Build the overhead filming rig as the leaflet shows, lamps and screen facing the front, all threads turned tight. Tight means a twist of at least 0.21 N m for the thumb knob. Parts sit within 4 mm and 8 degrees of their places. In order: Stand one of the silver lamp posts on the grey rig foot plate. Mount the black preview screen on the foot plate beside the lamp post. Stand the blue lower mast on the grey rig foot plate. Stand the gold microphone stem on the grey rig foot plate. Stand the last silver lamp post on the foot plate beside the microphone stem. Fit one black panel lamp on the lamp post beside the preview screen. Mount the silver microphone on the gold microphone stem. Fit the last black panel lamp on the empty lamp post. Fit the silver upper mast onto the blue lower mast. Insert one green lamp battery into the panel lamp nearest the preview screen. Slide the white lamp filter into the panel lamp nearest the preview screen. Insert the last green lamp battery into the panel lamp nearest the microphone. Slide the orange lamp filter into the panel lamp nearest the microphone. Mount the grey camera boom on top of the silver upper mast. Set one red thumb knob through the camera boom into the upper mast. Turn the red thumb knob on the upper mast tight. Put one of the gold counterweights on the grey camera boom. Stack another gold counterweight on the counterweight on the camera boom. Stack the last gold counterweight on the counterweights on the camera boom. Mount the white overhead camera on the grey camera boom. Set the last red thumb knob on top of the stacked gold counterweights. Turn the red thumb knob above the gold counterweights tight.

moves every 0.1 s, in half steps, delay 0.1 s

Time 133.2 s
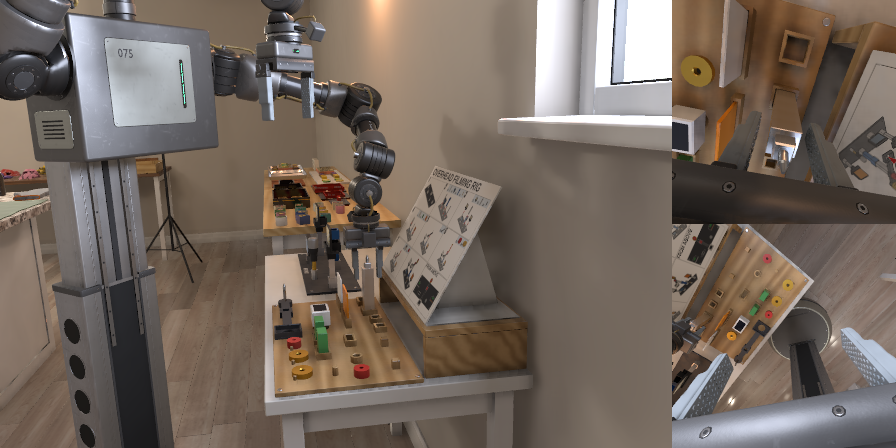C512 R477498512500600500447500415110e420398490 L514599590500600500599500513046e514494639

L500500500500500500460
L500500500500500500460
L500500500500500500460
L500500500500500500460
L500500500500500500471
hold
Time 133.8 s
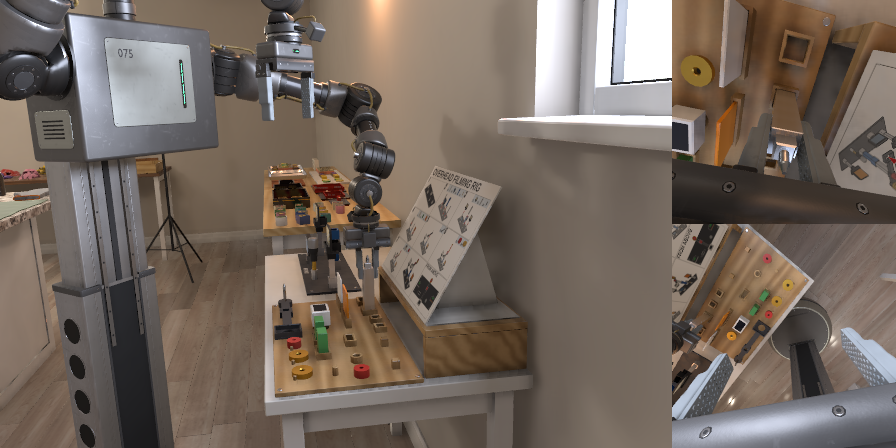C512 R477498512500600500447500415110e420398490 L514599590500600500599500513026e514494639

L499486499
L500464500
L501456499
L500472500
hold
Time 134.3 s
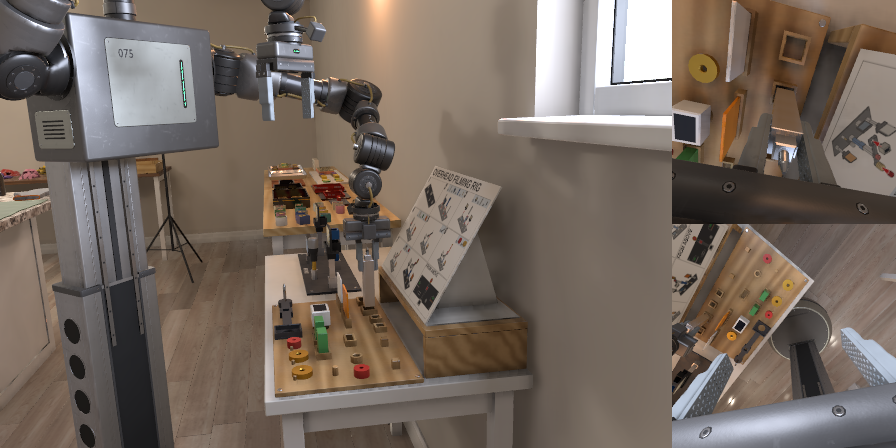C512 R477498512500600500447500415110e420398490 L514593589500600500599500513026e514490640

hold
hold
L497488523
L495474549
L492458579
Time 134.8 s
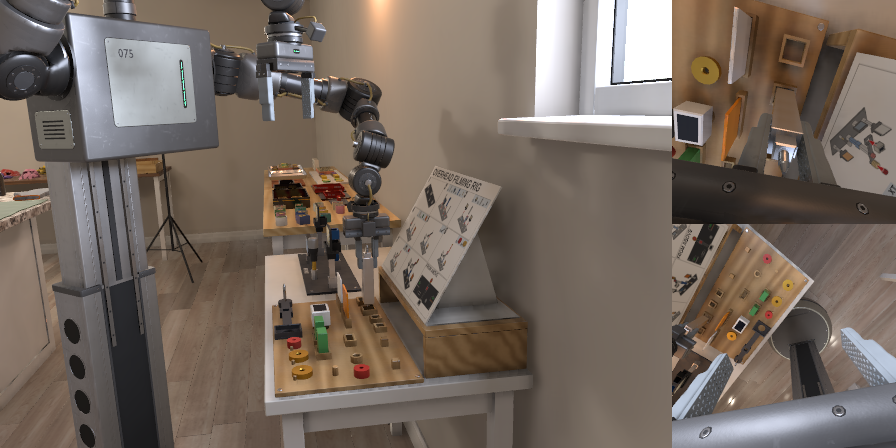C512 R477498511500600500447500415110e420398490 L513591593500600500599500513026e513489645

L492454596
L489452607
L489452610
L486454607
L485456609
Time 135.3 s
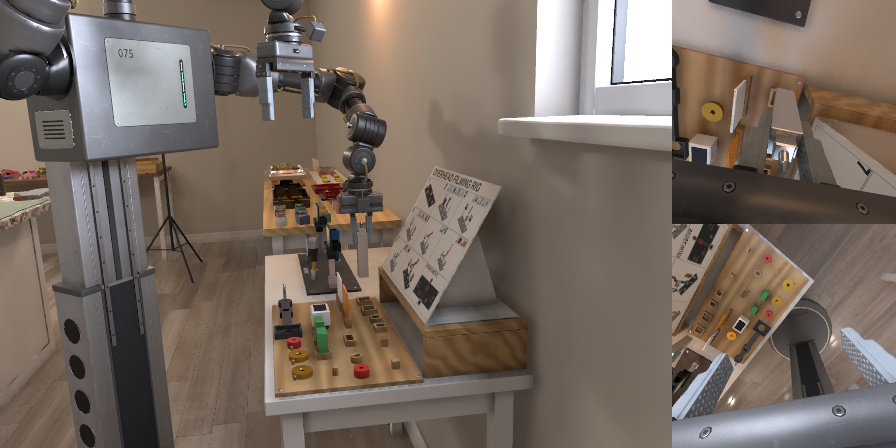C512 R477498512500600500447500415110e420398490 L511580618500600500599500513026e501479670

L480458610
L477460610
L476464611
L476466611
L475466610
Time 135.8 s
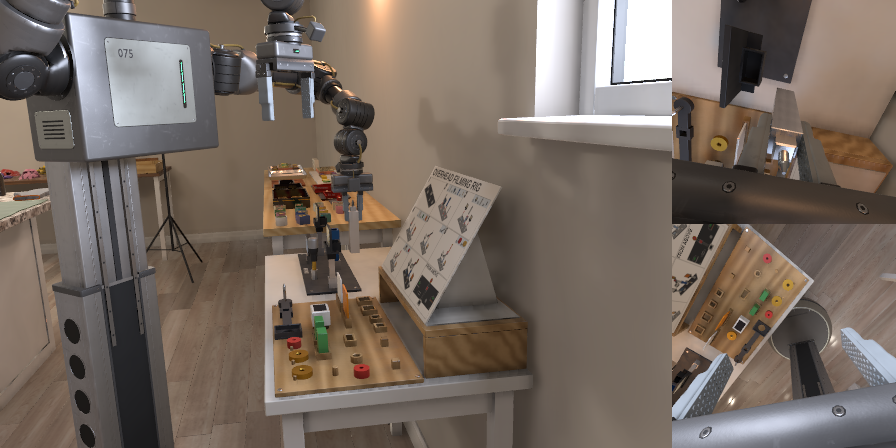C512 R477498512500600500447500415110e420398490 L505571645500600500599500513026e479471691

L473466611e399480560
L470470611e397486554
L470472611e399490541
L470476611
L469482612
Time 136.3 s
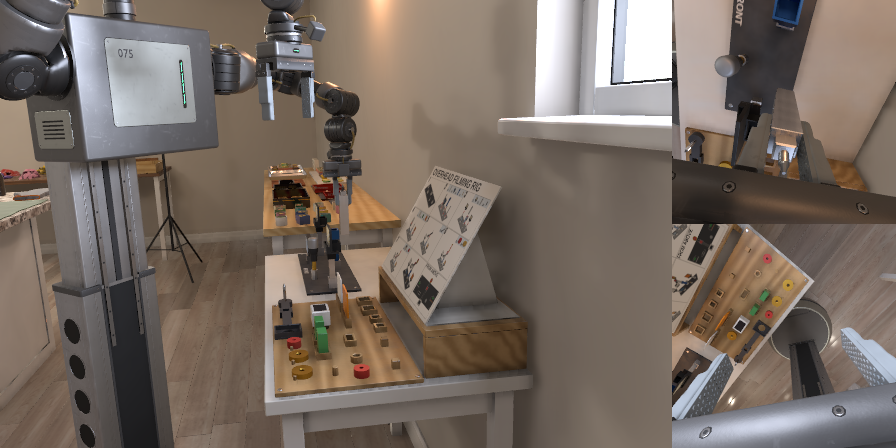C512 R477498512500600500447500415110e420398490 L498564672500600500599500513026e454467703

L468492608
L469502598e440490513
L474510577e456498509
L480514552
L489510527
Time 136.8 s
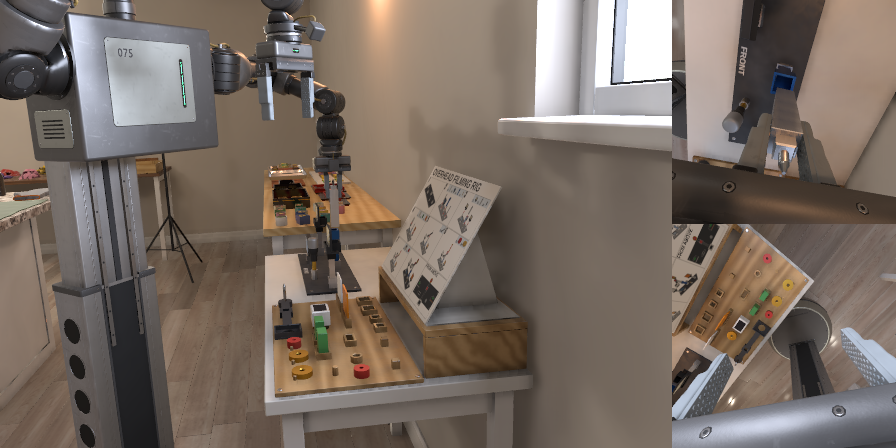C512 R477498512500600500447500415110e420398490 L491564694500600500599500513026e441465706

hold
hold
hold
hold
L497502500
L497506500
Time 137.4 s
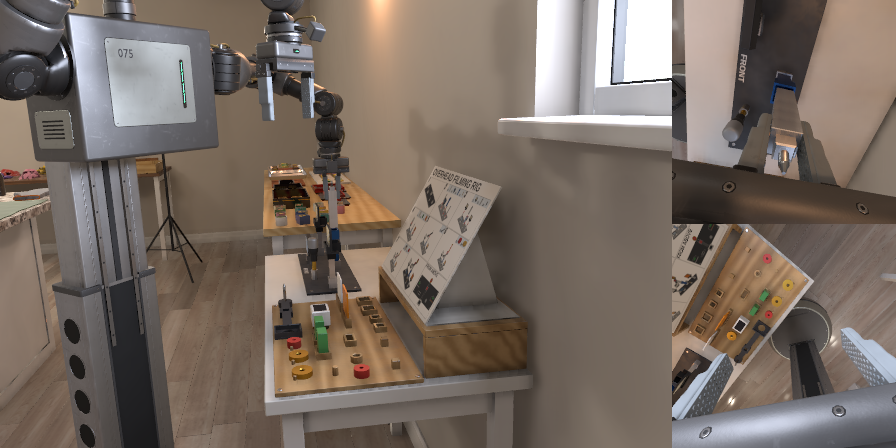C512 R477498512500600500447500415110e420398490 L491565695500600500599500513026e440464706

L497510497
L500510497
L500510497501500499500
L500510500
L497512500
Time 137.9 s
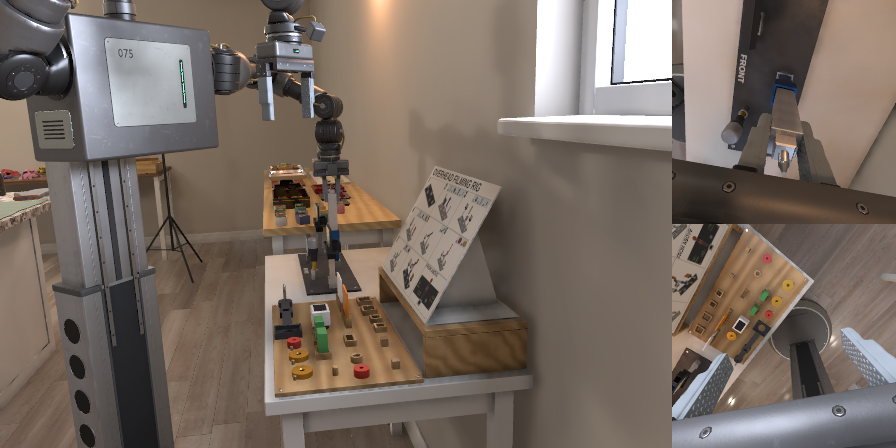C512 R477498512500600500447500415110e420398490 L491568695500600501599500513026e441465706

L500512500
L500512500
L500512500
L499510499
L499510499
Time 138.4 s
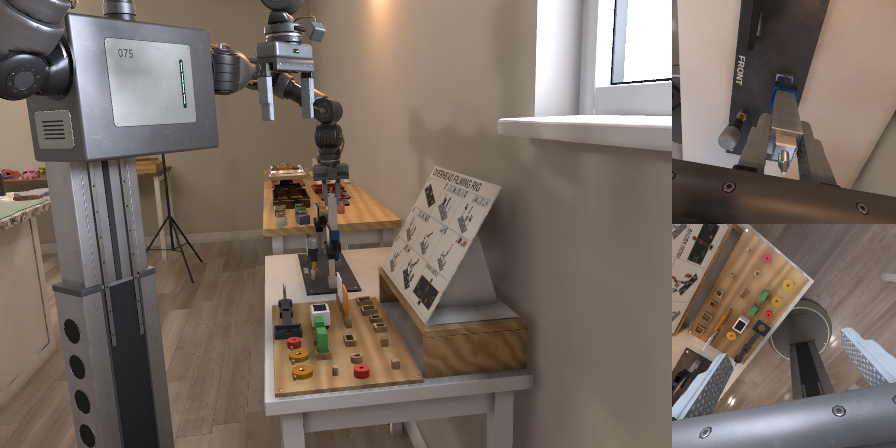C512 R477498512500600500447500415110e420398490 L491571695500600501599500513026e442466706

L497510500
L500512500
L500512500
L500512500
L500510500
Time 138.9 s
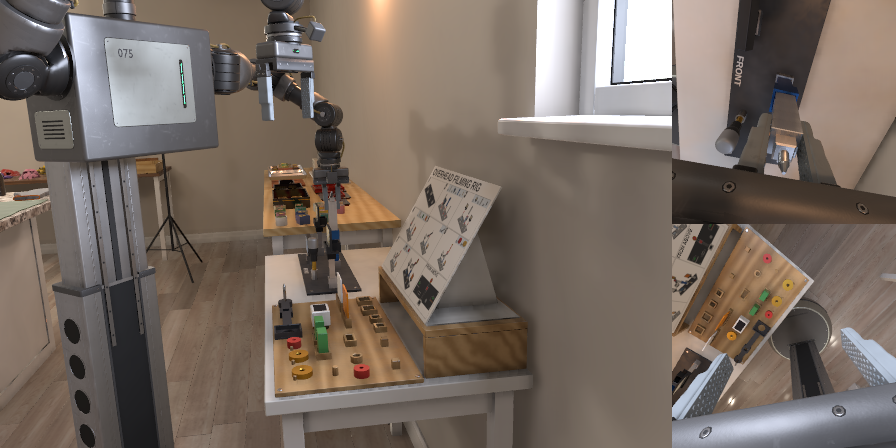C512 R477498512500600500447500415110e420398490 L491574695500600501599500513026e443467706

hold
hold
hold
L500500500500500500530
L500502500
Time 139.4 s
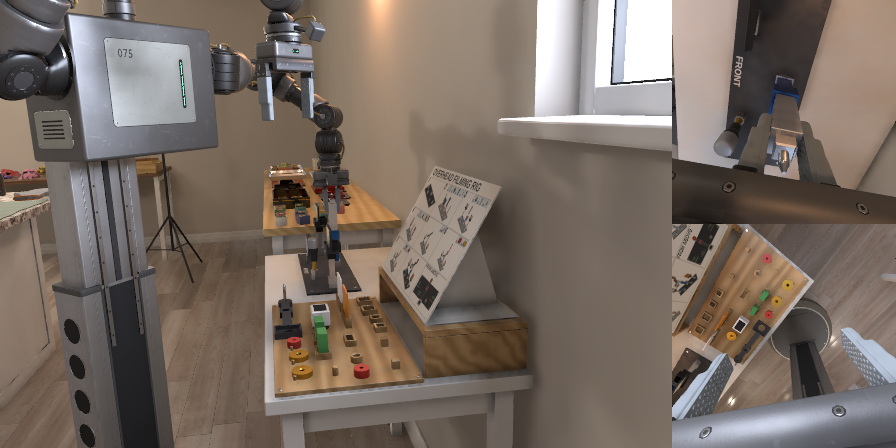C512 R477498512500600500447500415110e420398490 L491575695500600501599500513026e444467705

hold
L499500499
hold
hold
L500498500
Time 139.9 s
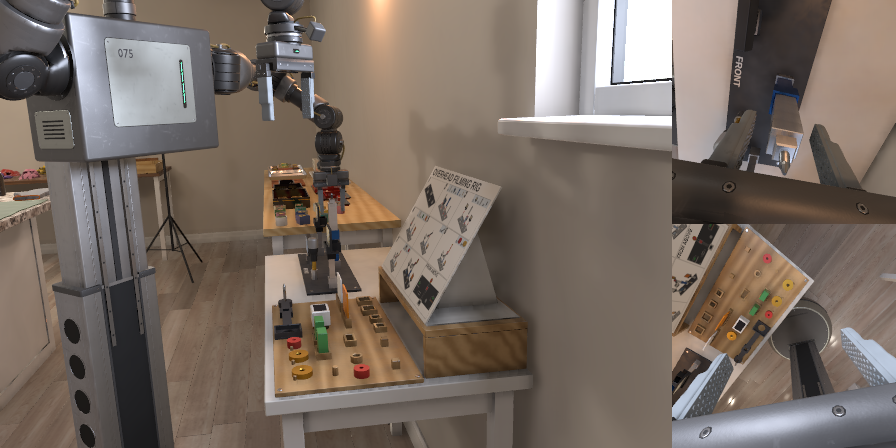C512 R477498512500600500447500415110e420398490 L491575695500600501599500513056e444467705

L500482500
L500456497e479490504
L502436476500504500500e484484501
L504432441500510500500e499484499
L508450407501518501500e524490496
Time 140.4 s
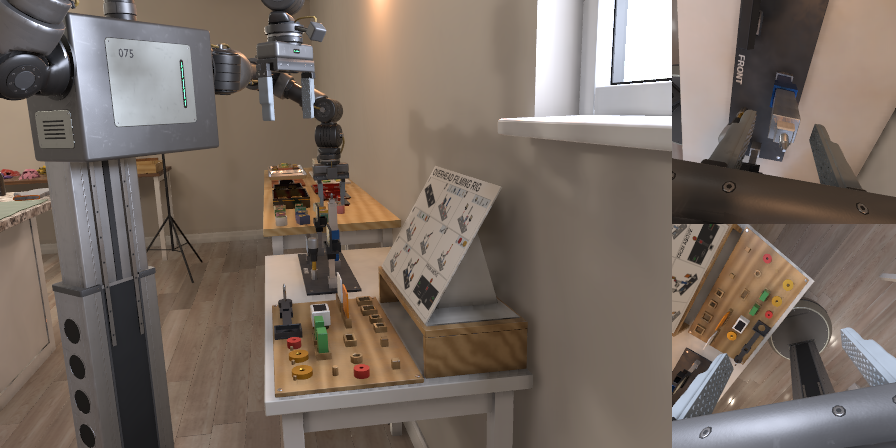C512 R477498512500600500447500415110e420398490 L491566692501600501599499512056e441464706

L511474387501524501500e547508491
L513494377499530501500e570512483
L512508376499532501500e584516478
L506516378499534501500
L502522380500536500500
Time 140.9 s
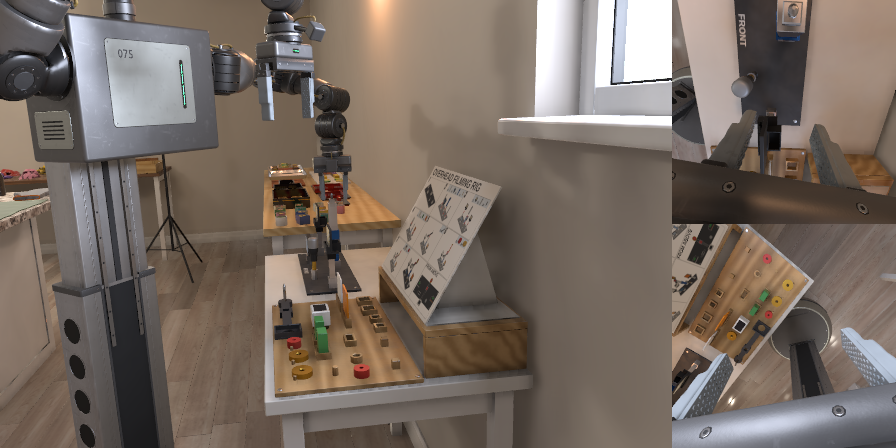C512 R477498512500600500447500415110e420398490 L494562665500600501599500489056e458467702

L499528380500538500500
L500532381499538501500
L500534381499538501500
L500536381499540501500
L497536384500542500500
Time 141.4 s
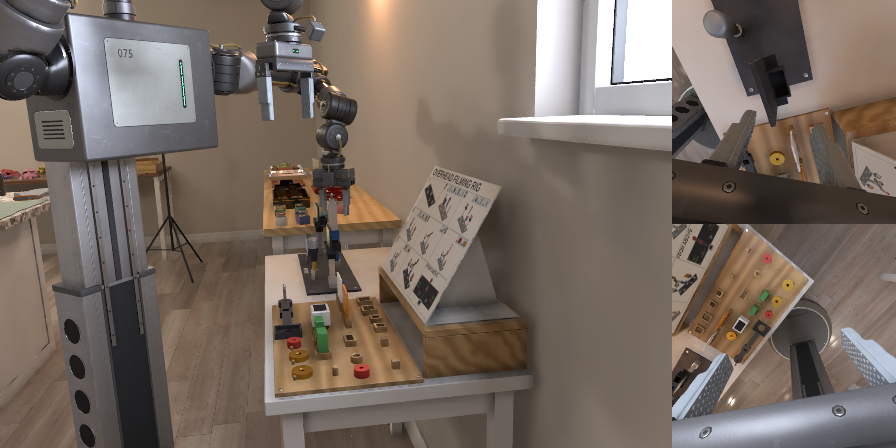C512 R477498512500600500447500415110e420398490 L494570636500600501591500459056e486474686

L496538382500542500500
L494538384500540500500e595542379
L493540382500540500500e587540373
L494540384500540500500e573540367
L490542385500540500500
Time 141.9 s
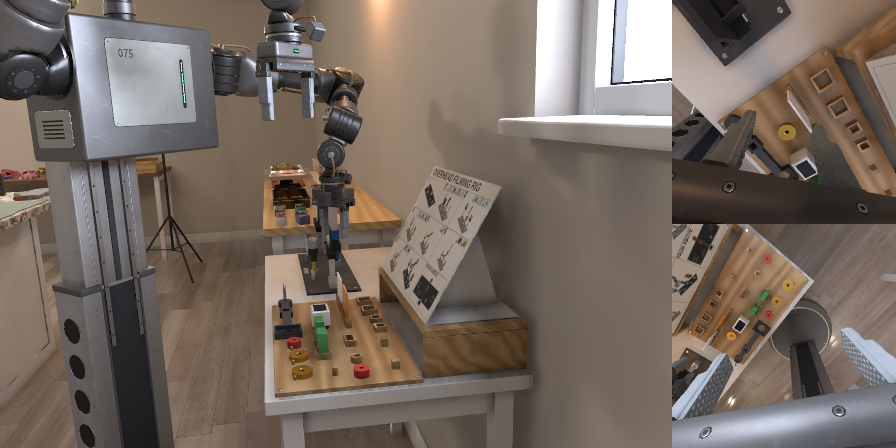C512 R477498512500600500447500415110e420398490 L493579607500600501571501430056e509484656

L489544387500540500500
L486544386499540501500
L484544388499538501500
L482546388500538500500
L482548388499536499500e502540374
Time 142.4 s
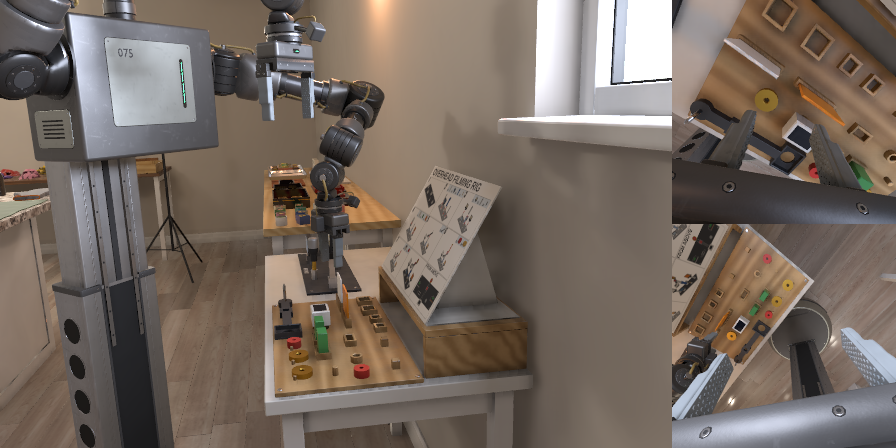C512 R477498512500600500447500415110e420398490 L491590580499600501545501410056e516496625

L480548389499534499500
L479548391499532499500
L476548396500528500500
L481540413499522501500
L486530433499516501500
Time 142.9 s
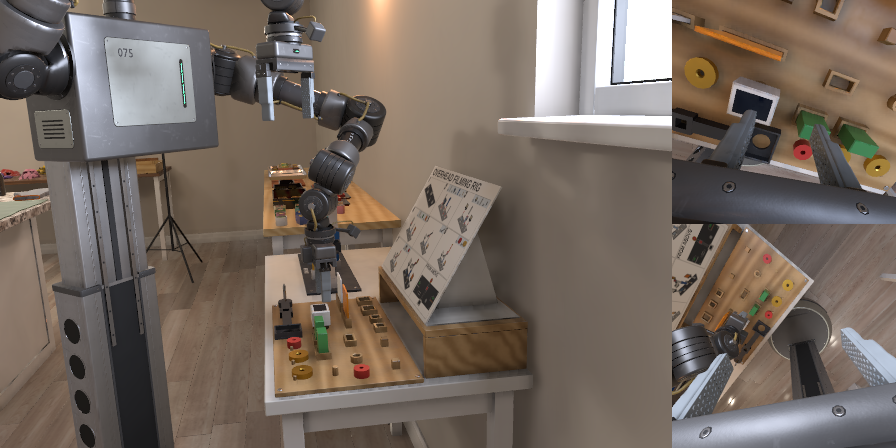C512 R477498512500600500447500415110e420398490 L486602554500600501519501402056e512505597

L493518460499510499500
hold
hold
hold
L500500500
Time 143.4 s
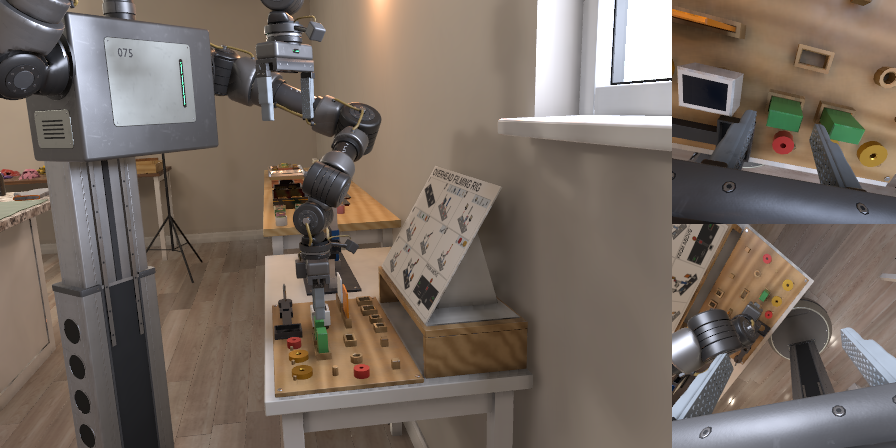C512 R477498512500600500447500415110e420398490 L484606547500600501513501401056e510507593

L500504500
L501522499
L501540499499500501500
L500546500
L500538500
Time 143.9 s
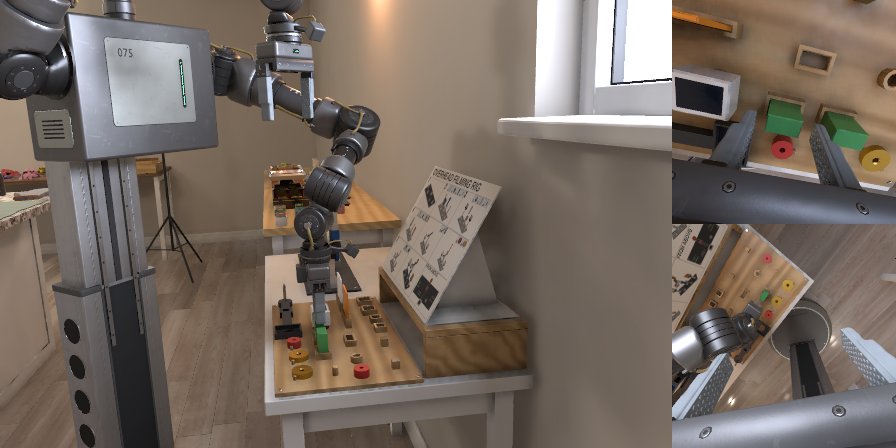C512 R477498512500600500447500415110e420398490 L484611546500600500513500401056e509511593

L500522500
hold
hold
L500500500500500500460
L500500500500500500460
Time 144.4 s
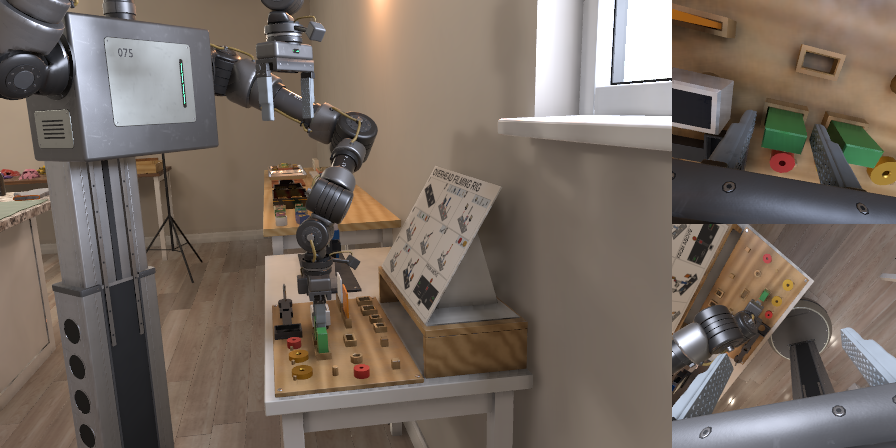C512 R477498512500600500447500415110e420398490 L484615546500600500513500401056e508512593

L500500500500500500460
L500500500500500500461
hold
L500484500e507486496
L500462500
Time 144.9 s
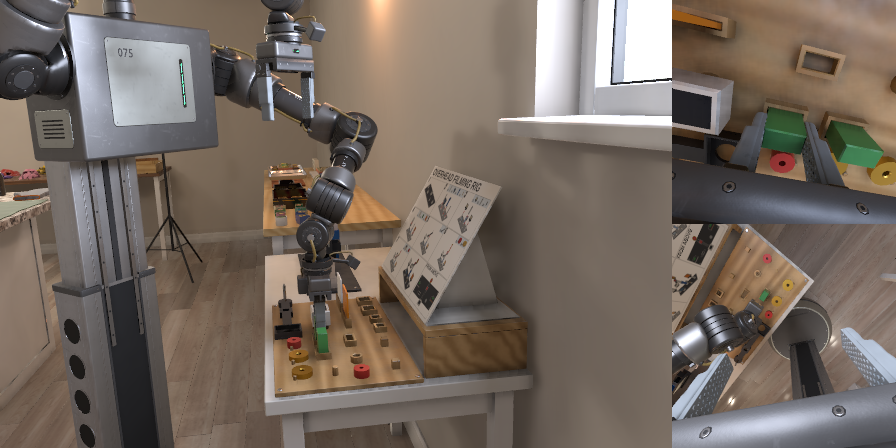C512 R477498512500600500447500415110e420398490 L484614547500600500513500401035e508512593

L501458499
L500476500
hold
L497498500
hold
L499494501
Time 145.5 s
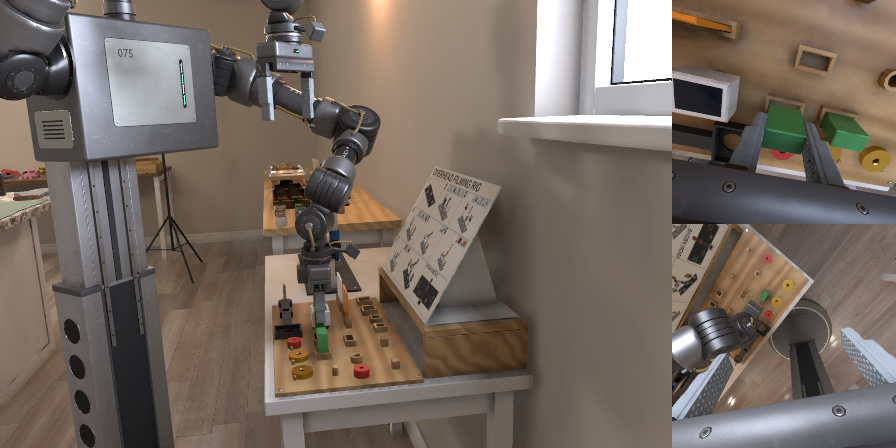C512 R477498512500600500447500415110e420398490 L484608546500600500513500401035e510508593

L501472507
L504446521
L510428548
L516428578
L522436598
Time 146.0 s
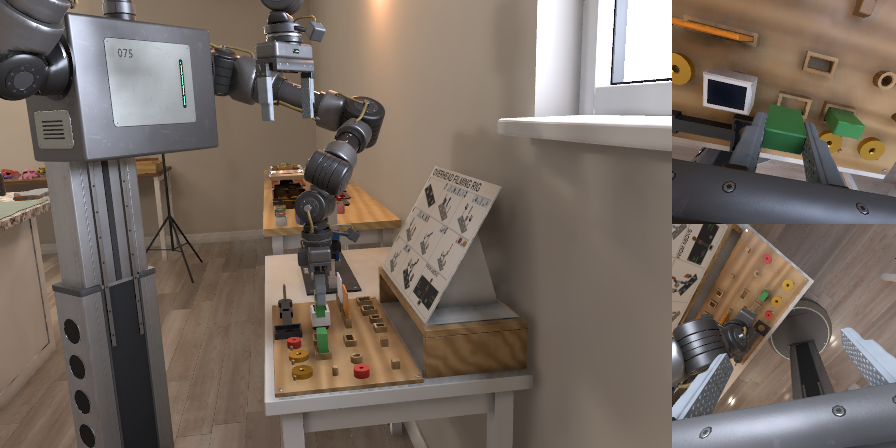C512 R477498512500600500447500415110e420398490 L486596555500600500513500401035e515501602

L521446607
L521456612e511454611
L523460611
L523464614
L523466614
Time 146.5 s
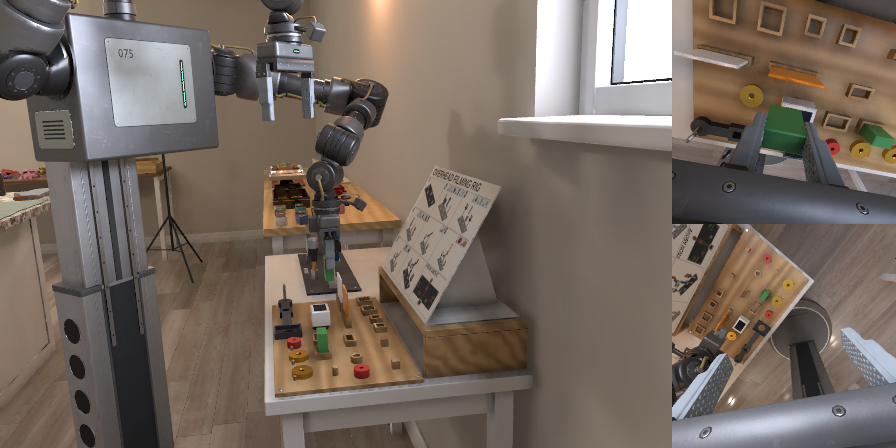C512 R477498512500600500447500415110e420398490 L492585581500600500513500401035e517490630

L521470618
L521472618
L521474618
L521478618
L520480616
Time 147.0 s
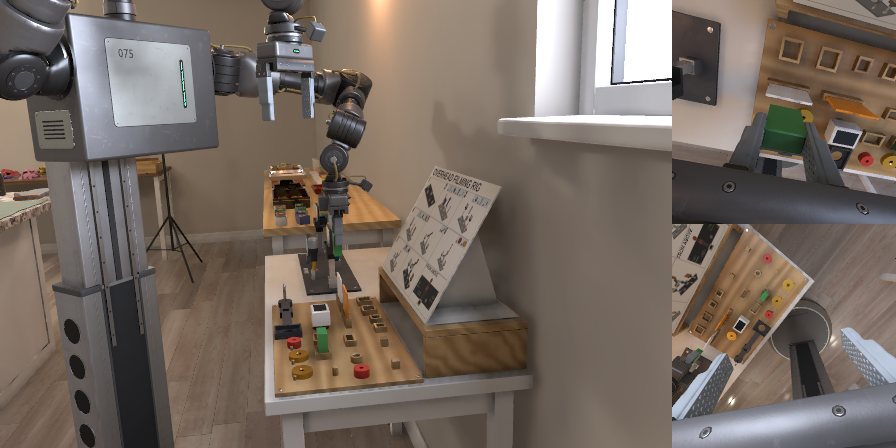C512 R477498512500600500447500415110e420398490 L497579610500600500513500401035e505481663

L520484619
L518486618
L517488619500498497500
L518490621
L517492619
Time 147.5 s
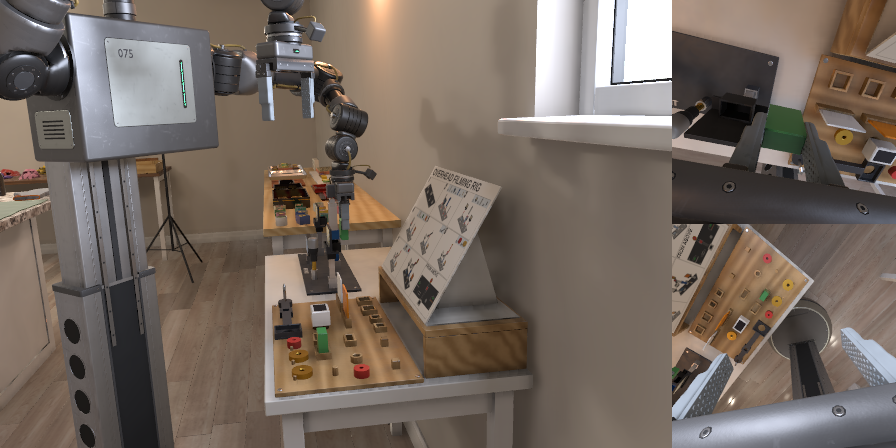C512 R477498512500600500447500415110e420398490 L501575639500600500514500401035e484473688

L515494621
Re501500501 L514494622e422482546
L513496621e427486539
L507498620e434488532
L500498622e441488528
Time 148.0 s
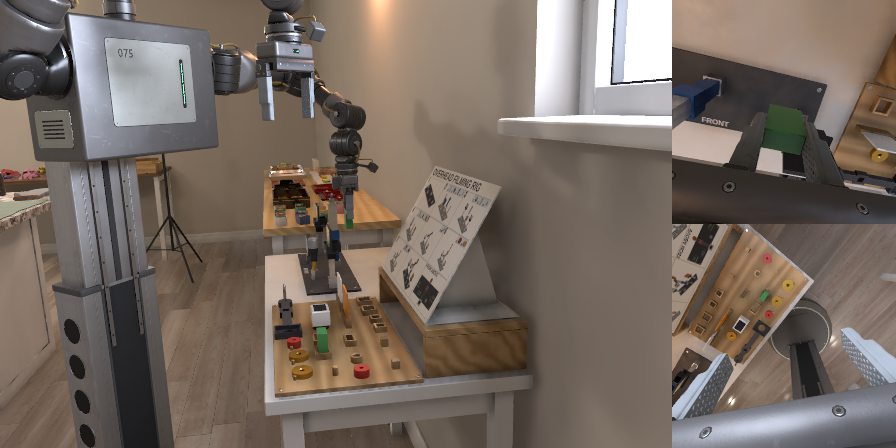C512 R477498512500600500447500415110e420398490 L504575668500600500514500401035e465468699

L497498622
L491498621
L486498621
L479498620
L473500617
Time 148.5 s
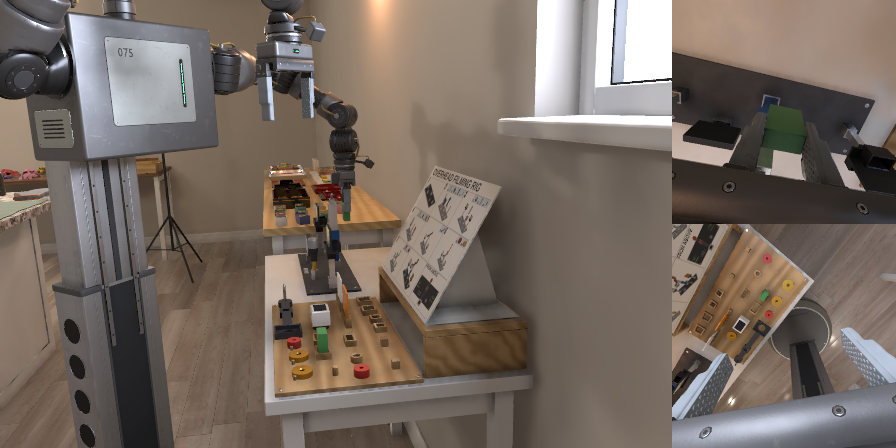C512 R477498512500600500447500415110e420398490 L501574698500600499514499401035e454465703

L462502616e467496509
L458502612
L452502612
L449504609
L448508605
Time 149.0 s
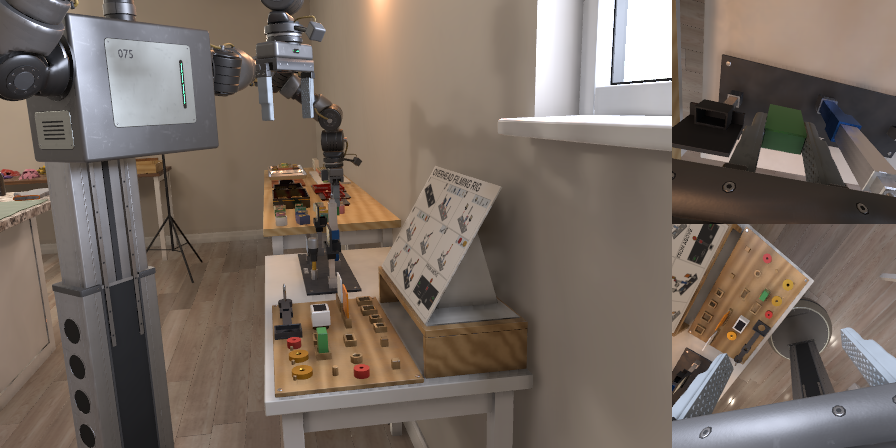C512 R477498512500600500447500415110e420398490 L491575725500600499514499401035e448464704

L454510596
L466514574e503524500
L476516550
L490512524
L496504510503500500500
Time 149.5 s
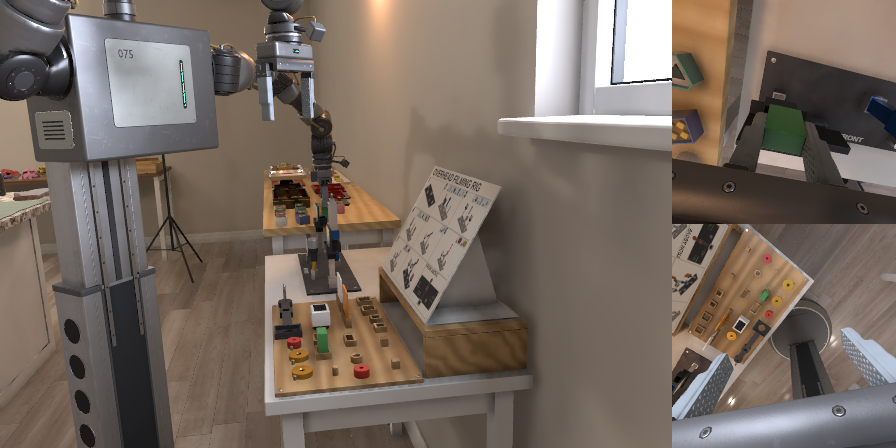C512 R477498512500600500447500415110e420398490 L483579742501600500514500401035e449468704

hold
hold
hold
L496502498499500501500
L493504496
